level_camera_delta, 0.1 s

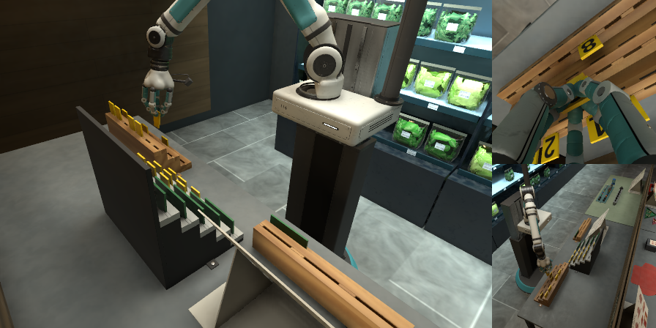R -298 469 1047, -12 99 -10, -73 -16 -66, 11, tips 0 -7 147, 11 -3 148, 7 14 146, -9 14 146, -11 -3 148. Base. Camera 627, 2 55 84, 100 -3 0

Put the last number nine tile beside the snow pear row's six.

R511473457499500500489t500503498i494503496m498494497r501495498l506503496
